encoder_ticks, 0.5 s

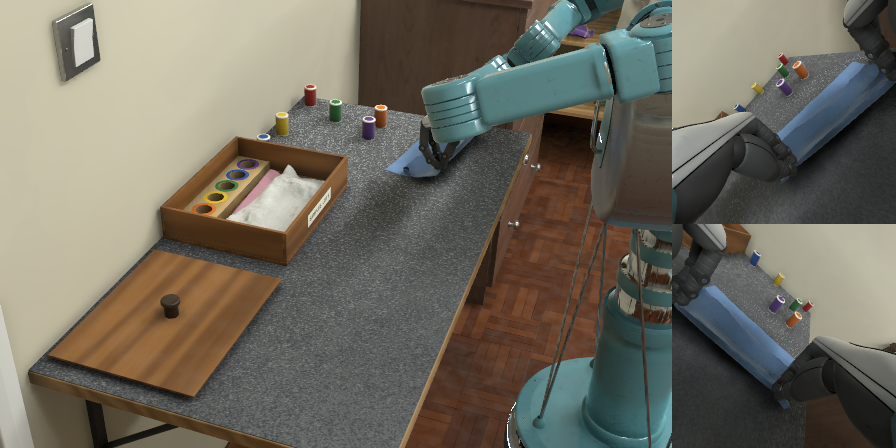R joints 59 48 -84 131 18 -90 92, 413 -174 35, -1 0 -100, 99 -16 -1, 0, tips 10 42 125, 18 45 123, 3 50 126. L joints 80 18 -103 112 29 -81 95, 442 5 36, 0 0 -100, -99 15 0, 0, tips 13 -40 125, 21 -50 125, 4 -47 125. Torso joints 275. Base. Camera 88 1522 845, 30 -79 -53, -93 -36 1
2717,2593,1089,3541,2247,1026,3089,0,10,42,125,18,45,123,3,50,126,2954,2256,880,3317,2374,1123,3126,0,13,-40,125,21,-50,125,4,-47,125,275,0,0,2048

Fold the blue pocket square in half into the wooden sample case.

2724,2589,1097,3549,2259,1005,3088,0,17,64,117,20,36,120,4,44,122,2961,2255,885,3325,2380,1110,3123,0,17,-61,116,20,-36,119,5,-42,121,275,0,0,2048
